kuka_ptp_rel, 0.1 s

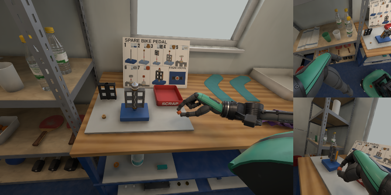R joints 63 121 -91 126 29 37 71, 366 -342 957, 38 62 -68, 80 15 58, 2, tips 15 35 124, 16 59 126, 7 45 64, -10 42 57, -21 41 52. L joints 92 71 -34 96 103 -115 32, 401 346 1209, -31 -29 -91, -95 13 29, 96, tips 15 12 123, 21 -106 124, 4 -106 125, -13 -107 122, -28 -104 102. Torso joints 227. Base. Head -28 32. Camera 143 -42 1289, 67 -40 -63, -47 -88 7

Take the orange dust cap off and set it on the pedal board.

R: PTP_REL {A1 -0.20, A2 -0.35, A3 0.57, A4 0.20, A5 0.05, A6 -1.53, A7 0.21}
R: GRIP(0.1)
